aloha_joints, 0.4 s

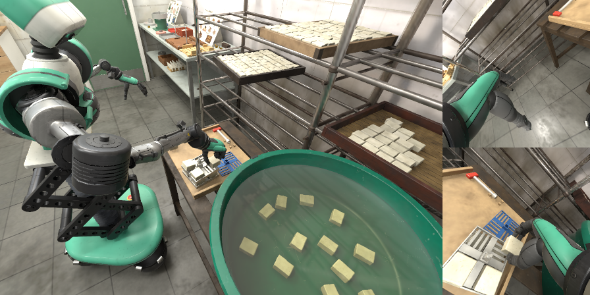R joints 110 71 -124 116 50 -38 53, 510 -254 779, 0 0 -100, 97 23 0, 39, tips 15 19 124, 24 74 125, 6 73 126, -9 40 63, -21 40 56. L joints -36 19 51 143 56 -75 -11, 289 404 813, 0 0 -100, -100 0 0, 96, tips 15 12 123, 21 -106 124, 4 -106 125, -13 -107 122, -28 -104 102. Torso joints 194. Base. Camera 271 -834 1390, 32 68 -66, 91 -42 0
[-0.620, 0.328, 0.894, 2.504, 0.975, -1.304, -0.188, 1.00, 0.015, 0.012, 0.123, 0.021, -0.106, 0.124, 0.004, -0.106, 0.125, -0.013, -0.107, 0.122, -0.028, -0.104, 0.102, 1.926, 1.230, -2.167, 2.023, 0.872, -0.666, 0.929, 0.41, 0.015, 0.019, 0.124, 0.024, 0.074, 0.125, 0.006, 0.073, 0.126, -0.009, 0.040, 0.063, -0.021, 0.040, 0.056, 0.194, 0.000, 0.000, 0.000]

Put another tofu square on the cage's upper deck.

[-0.620, 0.329, 0.894, 2.504, 0.974, -1.305, -0.187, 1.00, 0.015, 0.012, 0.123, 0.021, -0.106, 0.124, 0.004, -0.106, 0.125, -0.013, -0.107, 0.122, -0.028, -0.104, 0.102, 1.915, 1.227, -2.167, 2.018, 0.855, -0.660, 0.942, 0.38, 0.015, 0.022, 0.124, 0.024, 0.073, 0.125, 0.006, 0.072, 0.125, -0.010, 0.040, 0.063, -0.021, 0.040, 0.057, 0.194, 0.000, 0.000, 0.000]
